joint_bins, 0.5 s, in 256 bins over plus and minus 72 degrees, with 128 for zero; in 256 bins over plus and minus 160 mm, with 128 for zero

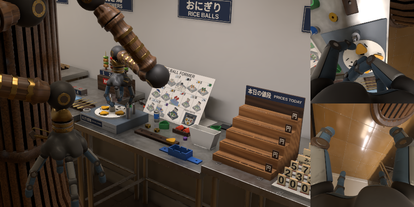R joints 107 84 -126 141 57 -73 2, 300 -444 240, 0 0 -100, 77 64 0, 195, tips 0 -110 179, 109 0 179, 0 109 179, -109 0 179. L joints 7 42 119 124 -36 -100 -42, 60 587 130, 2 -3 -100, 14 -99 3, 0, tips 0 -34 115, 39 0 178, 0 8 144, -40 0 179. Torso joints 517. Base. Camera 875 -1433 883, -27 90 -33, 96 29 1

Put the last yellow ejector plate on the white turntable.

128 128 128 128 128 128 128 255 128 128 128 128 128 128 128 128 128 128 128 128 118 154 127 148 109 132 147 0 128 129 126 128 128 128 127 127 129 128 128 128 128 128 128 128
